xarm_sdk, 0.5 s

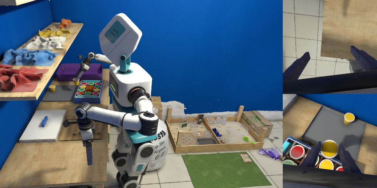R 326 -631 146, 60 1 -80, 2 -100 1, 55. L 380 350 162, 0 0 -100, 0 -100 0, 128. Base. Camera 462 1201 956, -35 -81 -47, -93 37 5
right.set_servo_cartesian([326.1, -630.9, 146.4, 179.6, -36.7, 1.3])
right.set_gripper_position(363)
left.set_servo_cartesian([379.7, 349.6, 161.9, 180.0, 0.0, 0.1])
left.set_gripper_position(850)
base.move(0.0, 0.0, 0.0)

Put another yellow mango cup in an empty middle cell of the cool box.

right.set_servo_cartesian([247.7, -566.8, 144.1, 180.3, -36.8, 21.0])
right.set_gripper_position(353)
left.set_servo_cartesian([379.7, 349.6, 161.8, 180.0, 0.0, 0.1])
